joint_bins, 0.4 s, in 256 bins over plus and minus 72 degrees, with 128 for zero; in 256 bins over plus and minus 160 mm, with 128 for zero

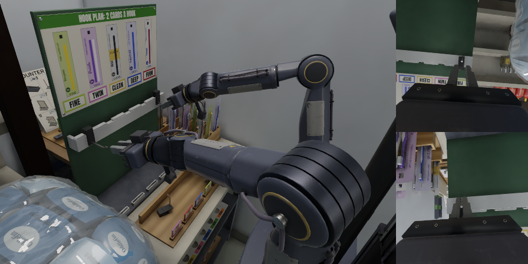R joints -28 21 -17 92 -50 23 43, 637 -173 290, 82 0 -58, 0 100 -1, 4. L joints -47 10 -27 115 -113 27 109, 557 145 311, 94 1 -34, -1 100 -1, 17. Torso joints 388. Base. Camera 124 518 721, 39 -75 -54, -86 -50 8

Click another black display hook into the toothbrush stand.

127 130 125 130 125 124 133 1 128 128 128 128 128 128 128 39 128 128 128 128
